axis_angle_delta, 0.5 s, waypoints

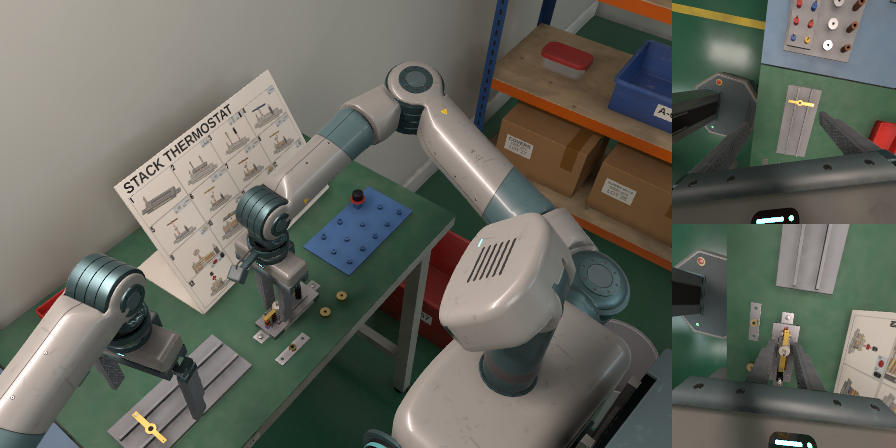R 492 22 41, 0 0 -100, 99 12 0, 33. L 425 299 171, 0 0 -100, 90 43 0, 128. Base. Camera -79 407 1026, 49 -46 -74, -69 -72 -1

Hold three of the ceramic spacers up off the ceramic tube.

right position: 0.0 0.0 0.0; rotation: -0.10 0.06 0.99 0.5; gripper: 1.0
left position: 0.0 0.0 0.0
base: 0.0 0.0 0.0
